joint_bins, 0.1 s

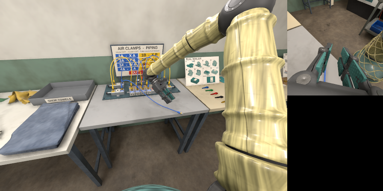R joints 142 24 16 104 -44 -101 6, 585 -368 113, -67 -44 -60, -45 88 -14, 27. Torso joints 444. Base. Head -18 34. Camera 134 -27 511, 78 -26 -57, -32 -95 0

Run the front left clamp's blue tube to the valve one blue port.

126 126 121 131 123 131 115 61 128 128 128 128 128 128
